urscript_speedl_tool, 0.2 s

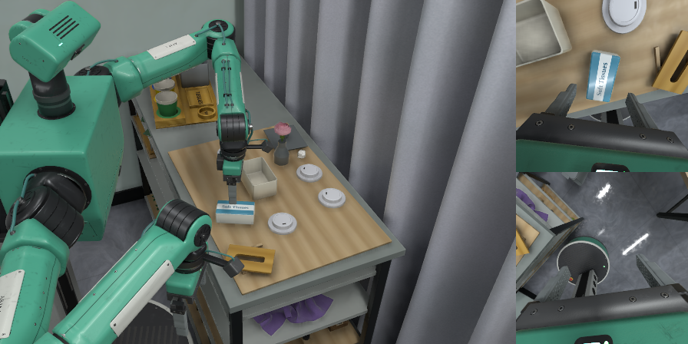R -120 821 620, -1 100 0, -19 0 -98, 110. L -59 961 1116, 0 100 0, -7 0 -100, 82. Base. Camera 1080, 0 63 78, 100 -1 0

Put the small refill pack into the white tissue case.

speedl(in_tool([0.000, 0.000, 0.000, 0.00, 0.00, 0.00]), a=5) # right
rq_move(0) # right
speedl(in_tool([0.002, -0.003, 0.079, 0.00, 0.00, 0.00]), a=5) # left
rq_move(65) # left
set_base([0.000, 0.000, 0.00])
